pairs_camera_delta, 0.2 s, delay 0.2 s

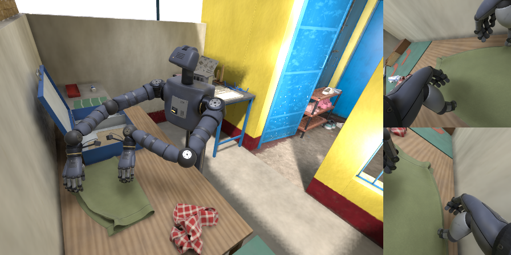R -525 269 891, -7 85 52, 24 52 -82, 51, tips 15 14 124, 21 80 125, 4 80 125, -13 80 122, -28 83 110. L -334 242 944, -7 85 52, 0 -52 86, 51, tips 15 -14 124, 21 -80 126, 4 -80 125, -13 -81 122, -28 -83 109. Base. Camera 806, 7 -85 -52

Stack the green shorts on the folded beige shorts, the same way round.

R: position x=+9 y=+12 z=-1 rotation rx=+0.6 ry=-7.6 rz=-4.7 grip=+8 thumb thumb_x=+0 thumb_y=-5 thumb_z=+0 index index_x=+0 index_y=+5 index_z=+0 middle middle_x=+0 middle_y=+5 middle_z=+0 ring ring_x=+0 ring_y=+5 ring_z=+0 little little_x=+0 little_y=+4 little_z=+0 | L: position x=-3 y=-2 z=+31 rotation rx=+1.2 ry=-9.9 rz=-6.4 grip=+9 thumb thumb_x=+0 thumb_y=+6 thumb_z=+0 index index_x=-1 index_y=-5 index_z=+0 middle middle_x=+0 middle_y=-5 middle_z=+0 ring ring_x=+0 ring_y=-5 ring_z=+0 little little_x=+0 little_y=-4 little_z=+0 | base forward=+0 left=+0 turn_left=+0.0
